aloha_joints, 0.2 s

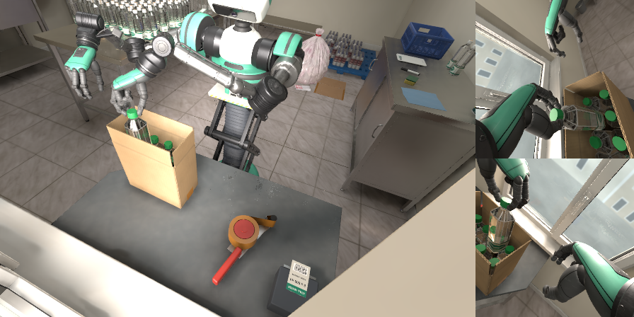R joints 42 64 -8 109 73 -81 12, 512 -333 360, 12 11 -99, 96 23 14, 54, tips 15 13 124, 24 82 125, 6 82 125, -10 41 66, -22 39 60. L joints 90 5 -59 74 65 -77 -7, 558 -121 381, 23 6 -97, -42 91 -5, 20, tips 15 -29 124, 24 -62 125, 5 -66 126, -10 -43 56, -22 -42 51. Torso joints 293. Base. Camera 967 372 792, -66 -23 -72, -41 91 8
[1.563, 0.085, -1.028, 1.286, 1.139, -1.347, -0.126, 0.21, 0.015, -0.029, 0.124, 0.024, -0.062, 0.125, 0.005, -0.066, 0.126, -0.010, -0.043, 0.056, -0.022, -0.042, 0.051, 0.738, 1.114, -0.139, 1.896, 1.275, -1.419, 0.204, 0.56, 0.015, 0.013, 0.124, 0.024, 0.082, 0.125, 0.006, 0.082, 0.125, -0.010, 0.041, 0.066, -0.022, 0.039, 0.060, 0.293, 0.000, 0.000, 0.000]

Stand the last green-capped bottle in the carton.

[1.468, 0.123, -1.071, 1.357, 1.087, -1.284, -0.104, 0.05, 0.016, -0.057, 0.113, 0.021, -0.048, 0.121, 0.005, -0.046, 0.117, -0.010, -0.043, 0.056, -0.021, -0.041, 0.051, 0.730, 1.115, -0.137, 1.899, 1.275, -1.415, 0.204, 0.56, 0.014, 0.013, 0.124, 0.024, 0.081, 0.125, 0.006, 0.082, 0.125, -0.010, 0.041, 0.065, -0.021, 0.040, 0.059, 0.294, 0.000, 0.000, 0.000]
